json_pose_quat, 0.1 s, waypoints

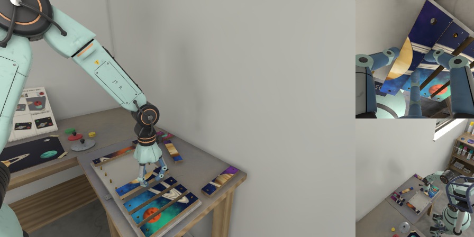R 315 -190 52, 0 0 -100, -42 -91 0, 44, tips 0 -37 147, 21 14 145, -23 14 145. Base. Camera -109 -495 485, 85 38 -37, 41 -91 -1
{"arm": {"position": [0.315, -0.190, 0.052], "rotation": [0.002, -0.976, 0.217, 0.002], "gripper": 0.044, "thumb": [0.000, -0.037, 0.147], "index": [0.021, 0.014, 0.145], "middle": [-0.023, 0.014, 0.145]}, "base": [0.000, 0.000, 0.000]}

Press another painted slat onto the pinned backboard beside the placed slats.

{"arm": {"position": [0.318, -0.190, 0.047], "rotation": [-0.007, -0.976, 0.218, 0.007], "gripper": 0.028, "thumb": [0.000, -0.026, 0.144], "index": [0.022, 0.006, 0.144], "middle": [-0.023, 0.007, 0.144]}, "base": [-0.001, 0.000, 0.000]}
